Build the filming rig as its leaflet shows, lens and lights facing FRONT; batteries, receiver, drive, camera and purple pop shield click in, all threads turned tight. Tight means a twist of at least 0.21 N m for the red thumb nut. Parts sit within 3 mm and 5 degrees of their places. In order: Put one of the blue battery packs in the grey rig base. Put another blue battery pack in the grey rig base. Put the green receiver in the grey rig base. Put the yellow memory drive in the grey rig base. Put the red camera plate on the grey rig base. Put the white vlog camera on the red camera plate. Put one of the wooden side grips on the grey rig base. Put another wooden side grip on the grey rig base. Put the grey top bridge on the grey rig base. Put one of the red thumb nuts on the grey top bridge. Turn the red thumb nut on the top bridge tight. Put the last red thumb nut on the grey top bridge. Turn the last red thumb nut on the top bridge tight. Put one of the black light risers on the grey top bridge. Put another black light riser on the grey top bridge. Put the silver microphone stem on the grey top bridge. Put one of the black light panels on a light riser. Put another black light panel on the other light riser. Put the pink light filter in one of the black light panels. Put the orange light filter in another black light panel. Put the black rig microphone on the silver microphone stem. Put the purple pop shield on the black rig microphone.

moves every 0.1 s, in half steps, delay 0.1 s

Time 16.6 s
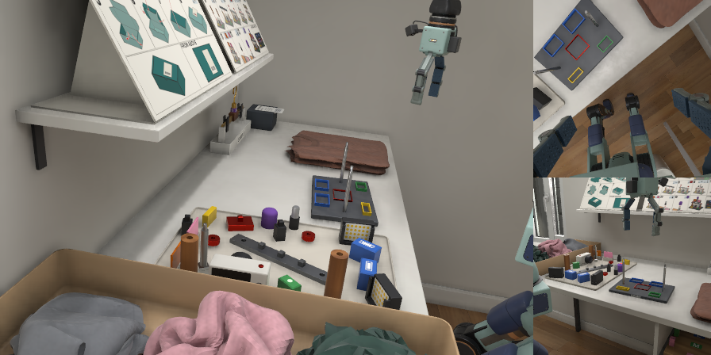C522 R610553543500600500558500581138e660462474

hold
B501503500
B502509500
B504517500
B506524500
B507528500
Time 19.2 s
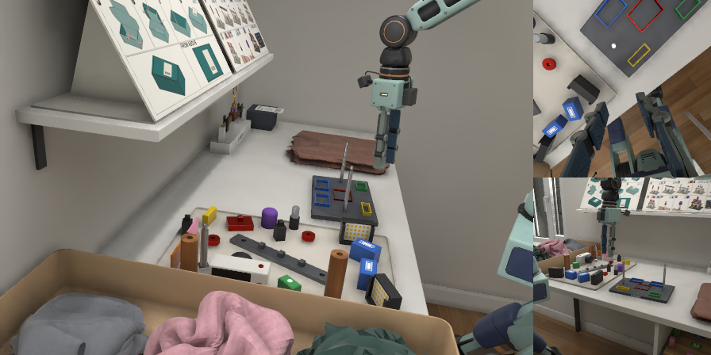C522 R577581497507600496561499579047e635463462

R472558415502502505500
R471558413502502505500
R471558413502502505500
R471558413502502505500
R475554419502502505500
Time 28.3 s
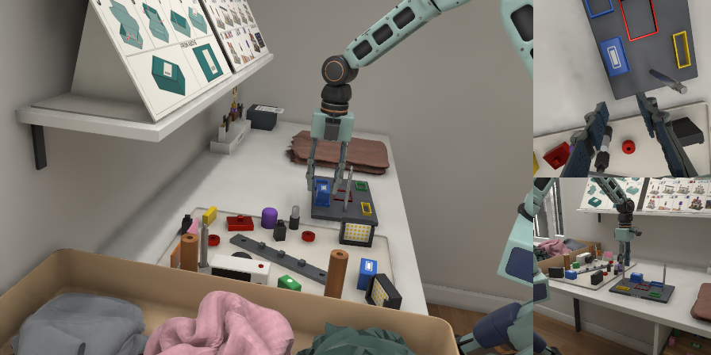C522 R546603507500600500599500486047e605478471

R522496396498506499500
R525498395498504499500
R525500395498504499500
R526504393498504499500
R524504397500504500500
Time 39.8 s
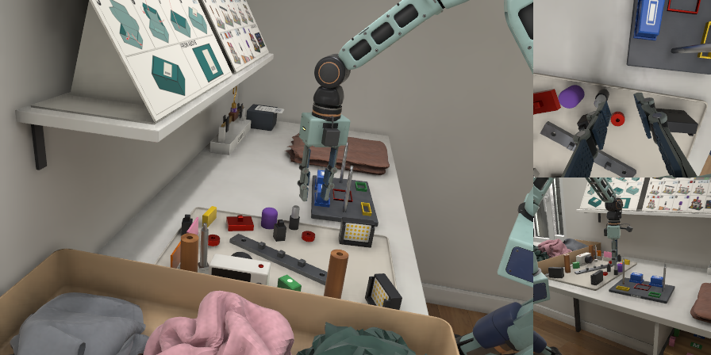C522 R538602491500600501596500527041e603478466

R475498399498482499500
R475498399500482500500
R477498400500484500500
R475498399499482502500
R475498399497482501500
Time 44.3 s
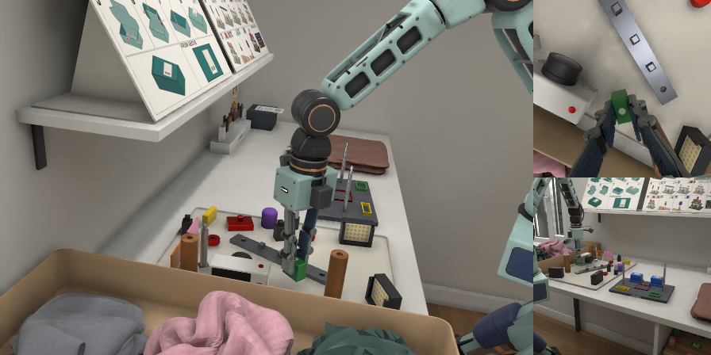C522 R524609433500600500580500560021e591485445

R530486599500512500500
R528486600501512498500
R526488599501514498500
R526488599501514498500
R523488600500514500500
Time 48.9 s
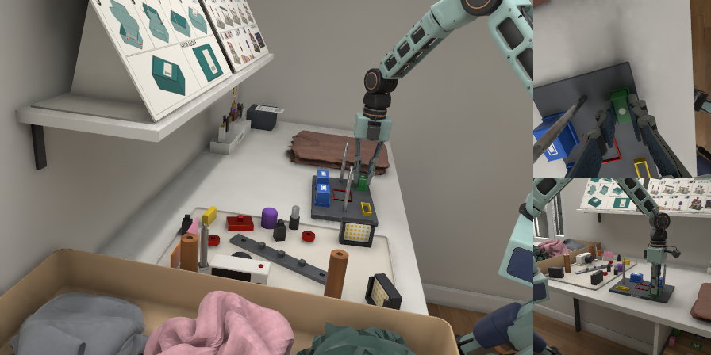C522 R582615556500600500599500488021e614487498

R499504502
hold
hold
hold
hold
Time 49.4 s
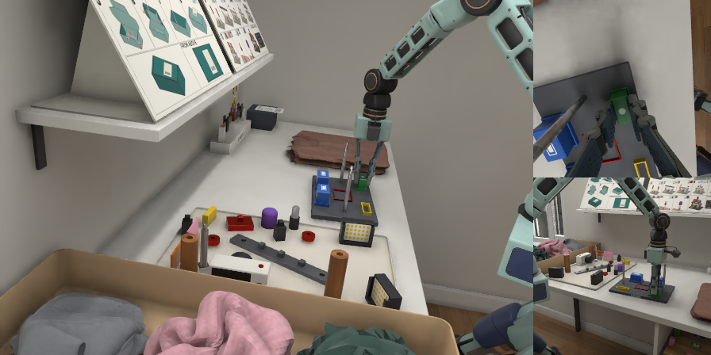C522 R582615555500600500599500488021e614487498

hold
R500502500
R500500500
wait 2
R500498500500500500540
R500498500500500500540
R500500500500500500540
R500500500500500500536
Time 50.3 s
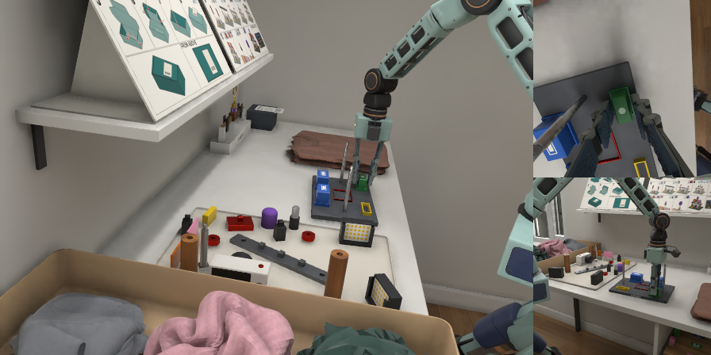C522 R582615555500600500599500488037e614486498

hold
R500500500
hold
hold
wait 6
R497488497500498500500
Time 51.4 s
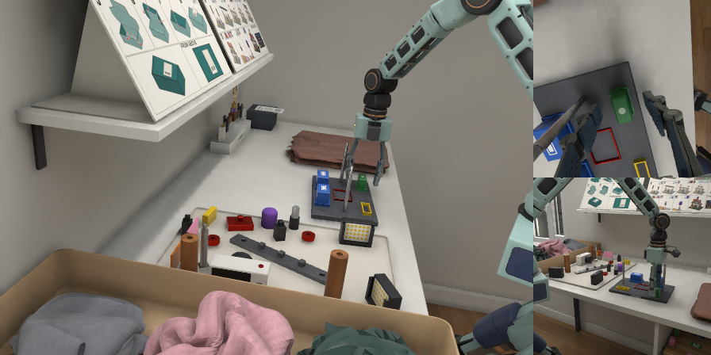C522 R582615555500600500599500488067e614486498

R492468492500496500500
R477454477503488499500
R459454455507476499500
R438464437509468500500
R427476433509464500500
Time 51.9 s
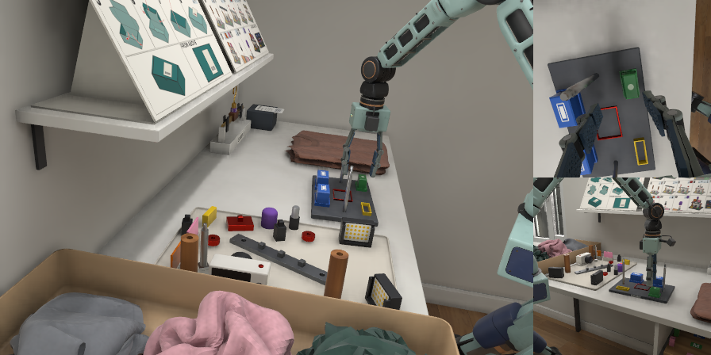C522 R573605546500600505600500505067e614480488

R421488436508464501500
R413494439508464501500
R414500442508466501500
R408502441507464503500
R409502444507464503500
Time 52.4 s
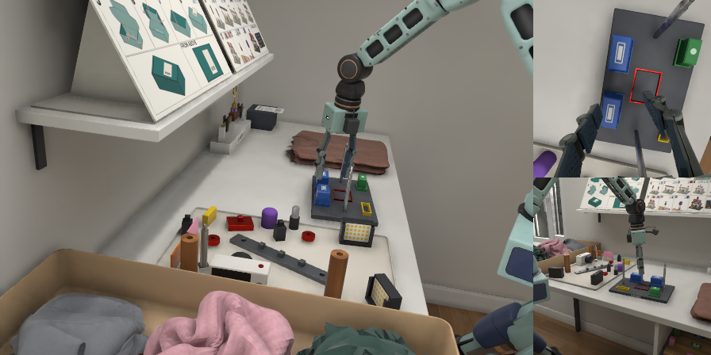C522 R553603531496599512594500535067e609479480

R410504447506466505500
R412506448506468505500
R410504447508466506500
R408504446508466508500
R408506446506466507500
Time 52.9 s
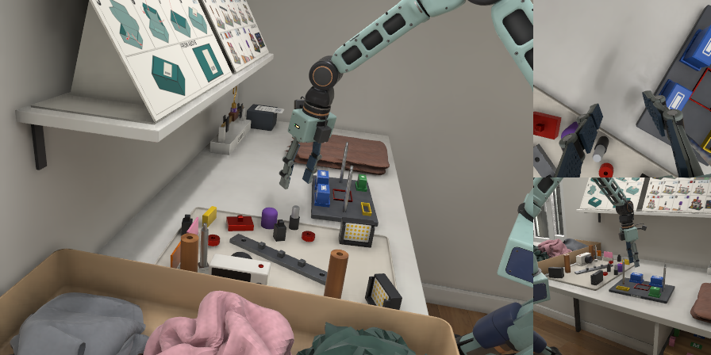C522 R525604514486598516575499566067e598484473

R409506449506466507500
R408506446506466507500
R410504447505466509500
R410504447505468509500
R410506447505468509500
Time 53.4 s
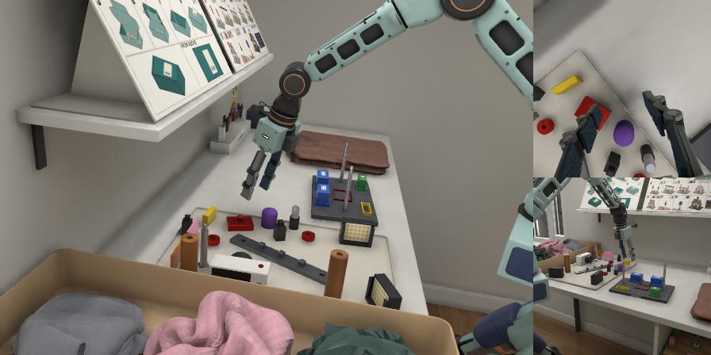C522 R502605501477596515553499585067e591490471

R412508448503468508500
R425510458503472508500
R444514473501480507500
R467512485500488504500
R488506497
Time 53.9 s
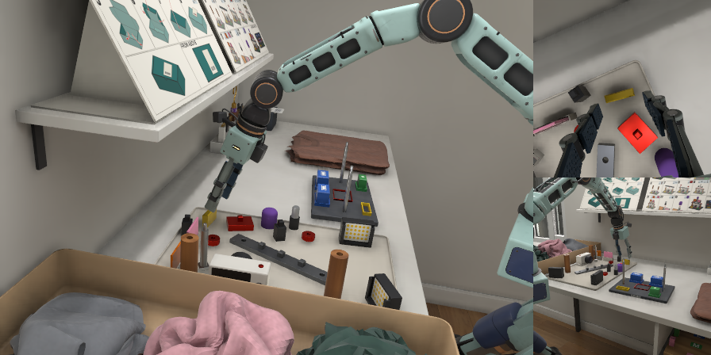C522 R482609490468594511531499595067e582500470

hold
hold
hold
R497506503499502502500
R494514504500502504500
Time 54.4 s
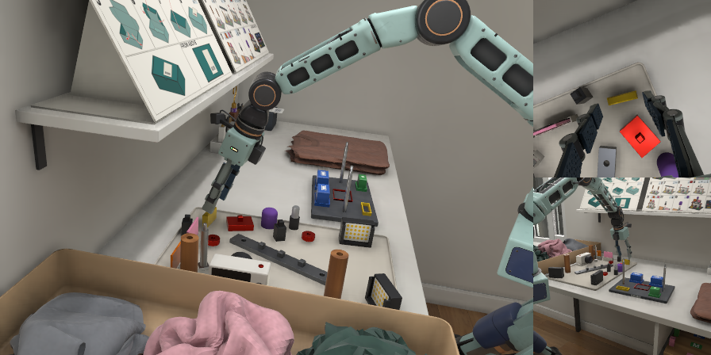C522 R482609489467594511530499595067e581501470

R491524505
R489530504
R489532504
R492528503
R495516502
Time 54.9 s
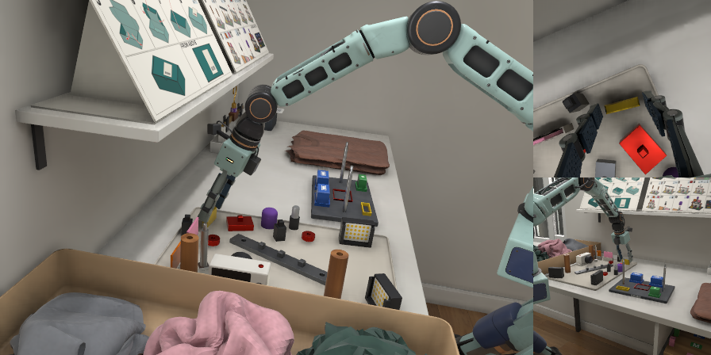C522 R479616491466593511531500595067e578506470

hold
hold
R500500500500500500473
hold
hold
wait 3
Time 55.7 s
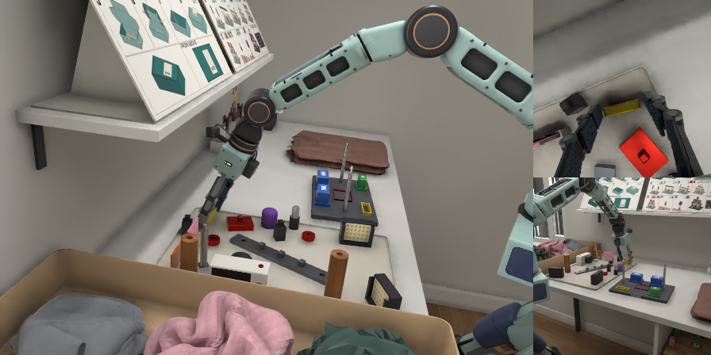C522 R479617491466593511531500595065e577508471

hold
hold
hold
hold
R502496501
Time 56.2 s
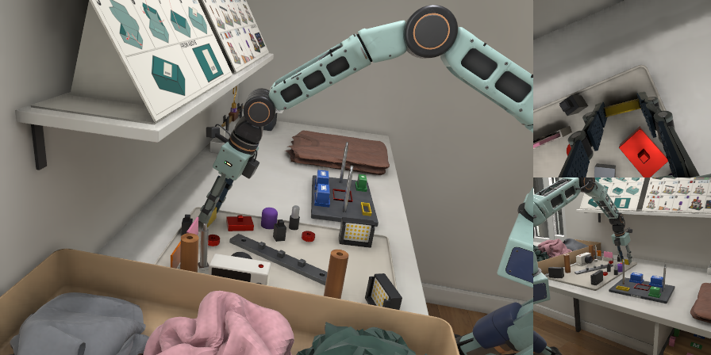C522 R479617491466593511531500595051e577508471

R514480504
R527462508501498498500
R552452517499494497500
R574452524497492497500
R587452526497492497500
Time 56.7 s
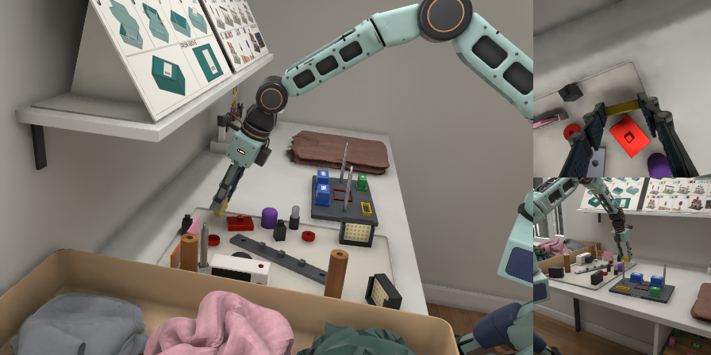C522 R487610493467594510528499596051e583500472

R590454525500492496500
R590456525500492496500
R593456528498492495500
R593456528499492493500
R593456526499492493500
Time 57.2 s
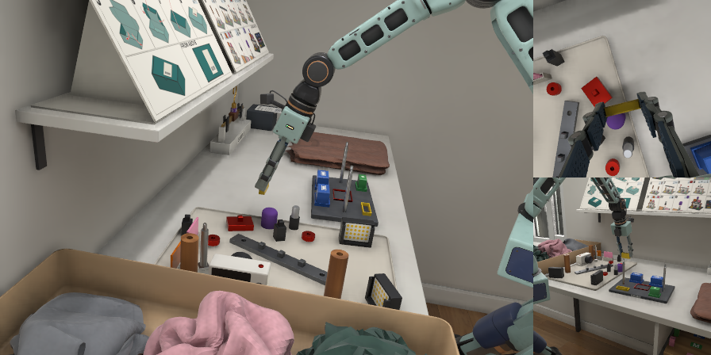C522 R512597501468595507521500598051e602482477

R592456525498492495500
R591458527498492495500
R591460527500492496500
R592460525500492496500
R593462526498492495500
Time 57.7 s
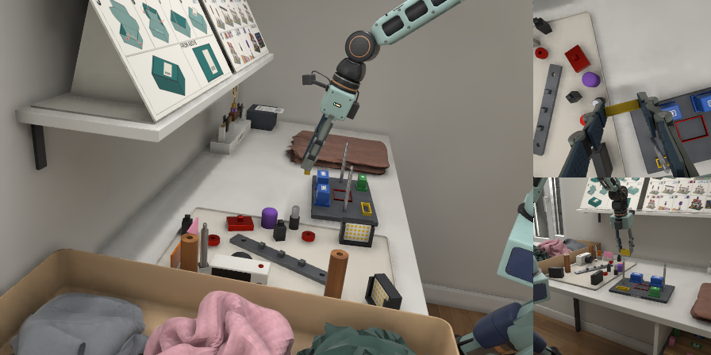C522 R538585508471596505513499599051e623471477

R593466526497492497500
R597474528499494497500
R598488526501496498500
R592516524501498503500
R583542520501500507500
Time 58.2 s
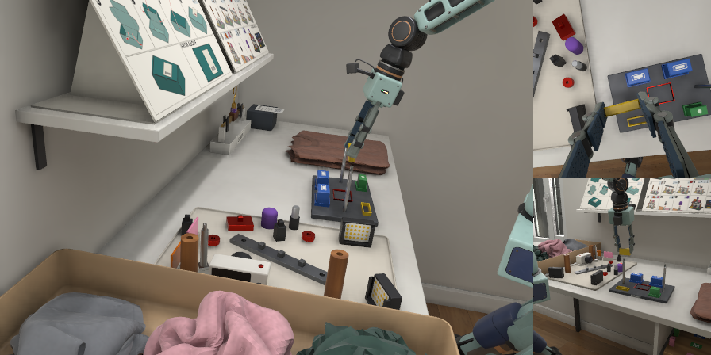C522 R564579515472596503508499600051e640464469

R569568513501504507500
R547586508500506504500
R529596504500504504500e500522574
R517594501
R509574500
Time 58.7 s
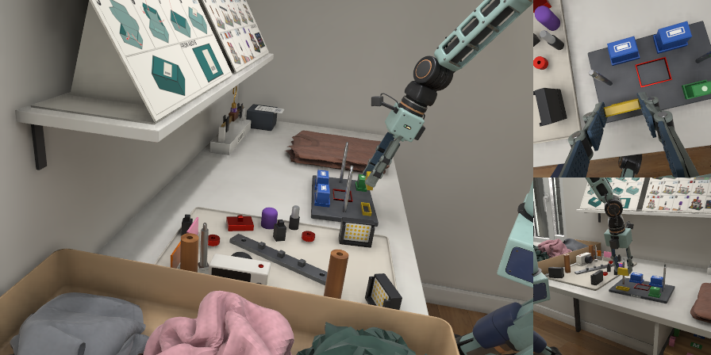C522 R578601518466594504511500599051e643466477

R503550499
R503526499
R500508500
hold
hold
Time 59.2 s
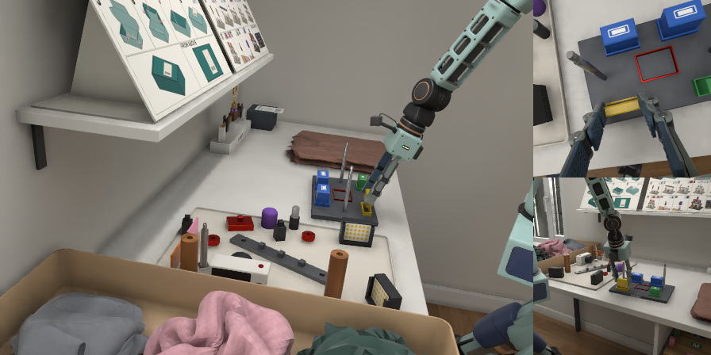C522 R579610518466594504511500599051e642471488

hold
R500504500499502502500
R500508500
R500510500
R498510499
R498512499
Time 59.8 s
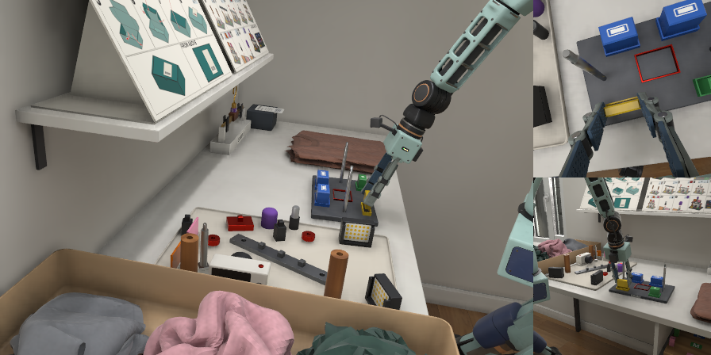C522 R579612518466594504512500599051e642471490

R500512500
R499510502
R500510500
R500510500
R500510500
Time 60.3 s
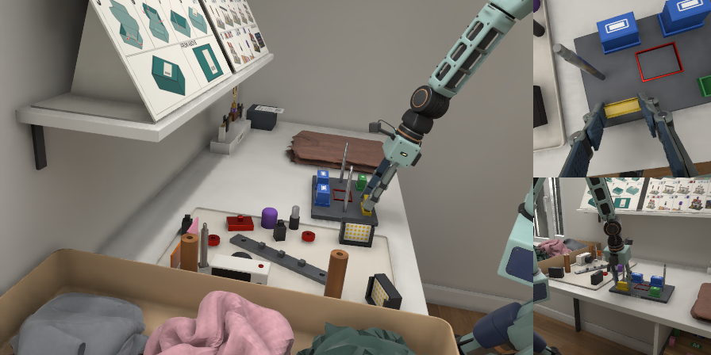C522 R579615518466594504512500599051e641473493

R500514500
R500518500
R499520502
R497526501
R497530501
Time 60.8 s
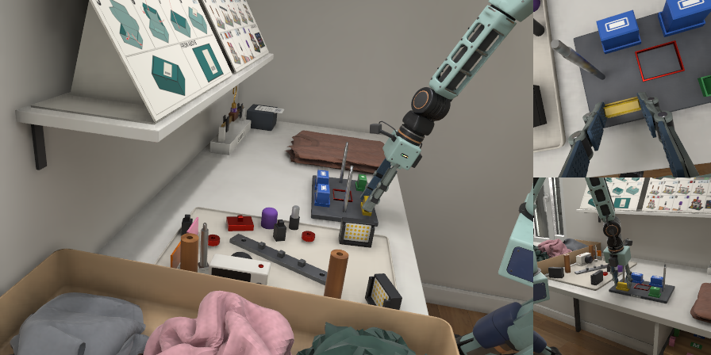C522 R579615518465594504511500599051e641474494

R497502503500500500500
R497502501
R497502501501500498500
hold
hold
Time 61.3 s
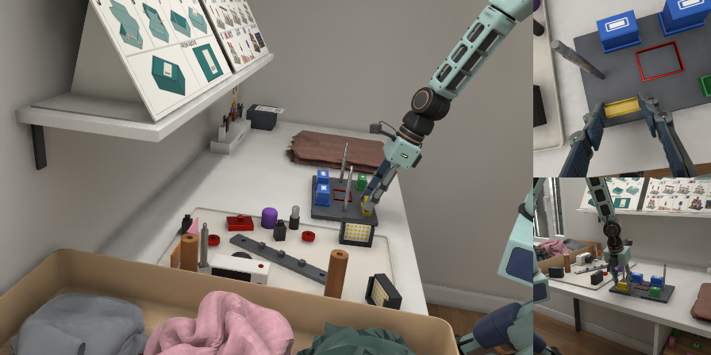C522 R579615518465594504511500599051e641474494

hold
R499500502
hold
R499498502
hold
hold
R500500500500500500500
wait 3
R500500500500500500510
hold
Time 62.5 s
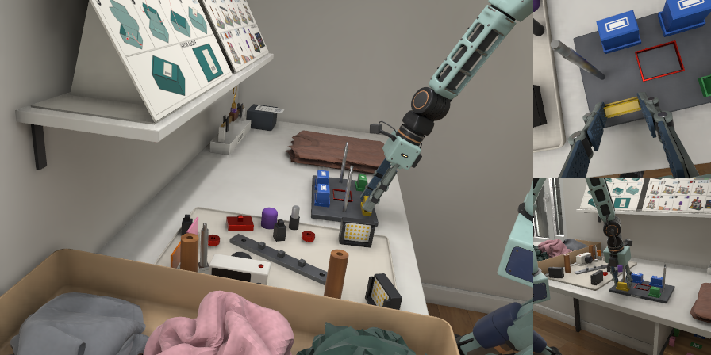C522 R579615518465594504511500599051e642474494

hold
hold
R500492500
R500470500499500497500
R494456499
